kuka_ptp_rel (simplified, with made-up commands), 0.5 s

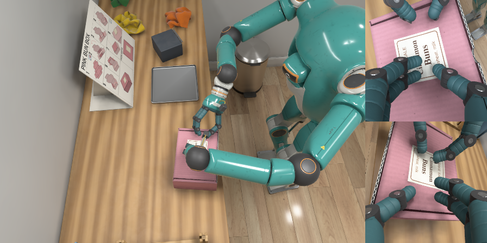R joints 74 19 -50 96 36 -61 75, 536 175 97, 50 64 -58, 82 -13 56, 25, tips 0 -23 145, 12 19 146, -12 19 147. L joints 79 61 -48 66 109 -90 -12, 569 255 93, -8 -50 -86, -85 49 -21, 14, tips 0 17 146, 12 -14 147, -12 -14 147. Torso joints 449. Base. Camera 646 771 1115, -3 -54 -84, -99 15 -5

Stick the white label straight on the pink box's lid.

R: PTP_REL {A1 0.42, A2 -0.01, A3 0.28, A4 -1.72, A5 0.96, A6 1.02, A7 -1.24}
R: GRIP(34.0)
R: SET_thumb({thumb_x 0.0, thumb_y 4.9, thumb_z -0.3})
L: PTP_REL {A1 1.10, A2 -1.43, A3 -0.25, A4 -3.01, A5 -0.54, A6 -0.70, A7 -1.24}
L: GRIP(13.5)
L: SET_thumb({thumb_x 0.0, thumb_y -1.9, thumb_z -0.8})
